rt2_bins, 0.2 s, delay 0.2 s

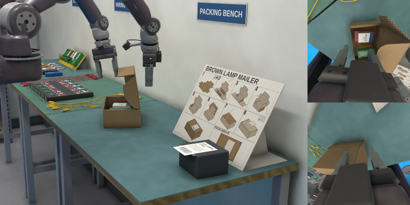R 575 -126 208, 12 21 -97, -54 -81 -24, 63. L 544 140 186, 10 -14 -99, 69 -71 17, 63. Base. Camera -366 -1501 546, 56 79 -25, 82 -57 0

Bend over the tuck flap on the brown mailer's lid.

0 128 128 128 128 128 128 83 126 128 97 137 137 146 183 128 128 128
